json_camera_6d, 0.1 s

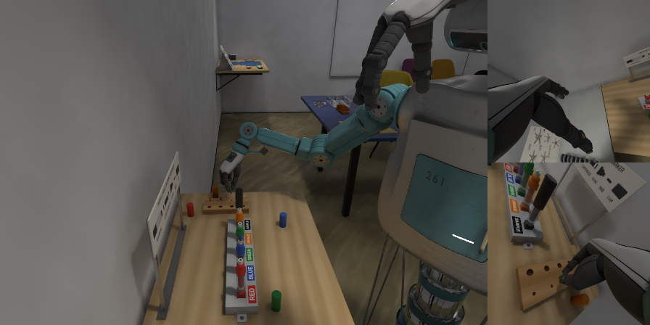R -50 96 1157, 0 90 43, -76 28 -58, 0, tips 15 39 124, 16 55 125, 7 44 66. L 189 -90 380, 1 90 43, 85 -23 47, 96, tips 15 12 123, 21 -106 124, 4 -106 125. Base. Camera 1465, -1 -90 -43
{"right": {"position": [-0.050, 0.096, 1.157], "rotation": [0.649, 0.327, -0.687, -0.761, 0.283, -0.584], "gripper": 0.000, "thumb": [0.015, 0.039, 0.124], "index": [0.016, 0.055, 0.125], "middle": [0.007, 0.044, 0.066]}, "left": {"position": [0.189, -0.090, 0.380], "rotation": [-0.528, -0.361, 0.769, 0.849, -0.232, 0.474], "gripper": 0.096, "thumb": [0.015, 0.012, 0.123], "index": [0.021, -0.106, 0.124], "middle": [0.004, -0.106, 0.125]}, "base": [0.000, 0.000, 0.000]}

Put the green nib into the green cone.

{"right": {"position": [-0.053, 0.076, 1.108], "rotation": [0.650, 0.325, -0.687, -0.760, 0.283, -0.585], "gripper": 0.000, "thumb": [0.015, 0.044, 0.123], "index": [0.017, 0.050, 0.124], "middle": [0.007, 0.044, 0.066]}, "left": {"position": [0.189, -0.090, 0.380], "rotation": [-0.528, -0.361, 0.769, 0.850, -0.232, 0.474], "gripper": 0.096, "thumb": [0.015, 0.012, 0.123], "index": [0.021, -0.106, 0.124], "middle": [0.004, -0.106, 0.125]}, "base": [0.000, 0.000, 0.000]}
